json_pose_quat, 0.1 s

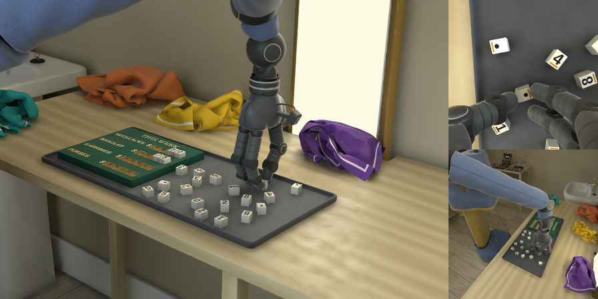R 602 -628 33, -1 0 -100, -90 44 0, 13, tips 0 -18 177, 15 18 179, -15 17 178. Base. Camera -769 -947 629, 90 26 -36, 29 -96 2
{"arm": {"position": [0.602, -0.628, 0.033], "rotation": [0.002, 0.529, -0.848, -0.001], "gripper": 0.013, "thumb": [0.000, -0.018, 0.177], "index": [0.015, 0.018, 0.179], "middle": [-0.015, 0.017, 0.178]}, "base": [0.000, 0.000, 0.000]}

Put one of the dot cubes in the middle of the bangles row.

{"arm": {"gripper": 0.010, "thumb": [0.000, -0.015, 0.176], "index": [0.015, 0.015, 0.178], "middle": [-0.015, 0.018, 0.177]}}
